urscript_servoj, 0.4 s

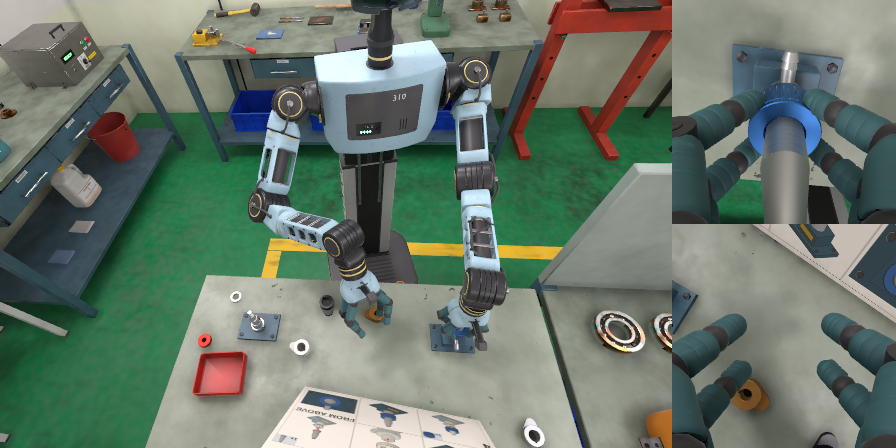R joints 39 26 -37 102 -148 85 -67, 584 -123 161, 52 17 -84, 31 -95 0, 47, tips 19 -32 131, 19 32 131, -19 32 131, -19 -32 131. L joints 57 -7 -21 43 14 -99 104, 605 95 91, 0 0 -100, -10 -99 0, 23, tips 20 19 129, 19 -20 130, -19 -22 131, -19 23 131. Torso joints 781. Base. Camera 870 -186 923, -61 2 -79, 13 99 -7
servoj([0.6728, 0.4534, -0.6488, 1.7846, -2.5790, 1.4872, -1.1665]) # right
rq_move(147) # right
set_thumb([0.019, -0.032, 0.131]) # right
set_index([0.019, 0.032, 0.131]) # right
set_middle([-0.019, 0.032, 0.131]) # right
set_ring([-0.019, -0.032, 0.131]) # right
servoj([0.9923, -0.1259, -0.3637, 0.7536, 0.2374, -1.7254, 1.8139]) # left
rq_move(202) # left
set_thumb([0.020, 0.019, 0.129]) # left
set_index([0.019, -0.020, 0.130]) # left
set_middle([-0.019, -0.022, 0.131]) # left
set_ring([-0.019, 0.023, 0.131]) # left
set_torso([0.781])
set_base([0.000, 0.000, 0.0000])

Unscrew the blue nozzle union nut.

servoj([0.6715, 0.4545, -0.6484, 1.7869, -2.5791, 1.4869, -1.1661]) # right
servoj([0.9660, -0.1918, -0.2040, 0.7713, 0.0581, -1.7421, 2.7209]) # left
rq_move(235) # left
set_thumb([0.019, -0.004, 0.118]) # left
set_index([0.020, 0.018, 0.106]) # left
set_middle([-0.018, 0.018, 0.105]) # left
set_ring([-0.018, -0.018, 0.107]) # left
set_base([0.000, 0.000, -0.0001])
